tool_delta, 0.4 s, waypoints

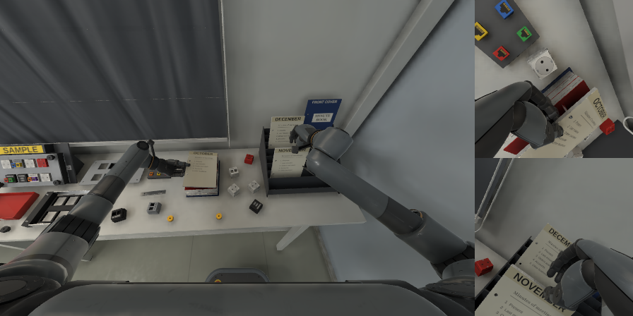R 233 460 455, -1 96 27, -4 -27 96, 15, tips 16 31 123, 25 63 124, 6 63 124, -14 62 121. L -246 628 467, 99 8 9, 9 -99 -12, 0, tips 17 -37 123, 24 -53 124, 6 -51 124, -13 -51 121. Base. Head 0 50. Camera 722, 0 77 64, 100 0 0

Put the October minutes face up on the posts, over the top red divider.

R500495516500500500499t500499500i500500500m500499500r500499499 L500501501505500498500t500501500i500499500m500499500r500499500
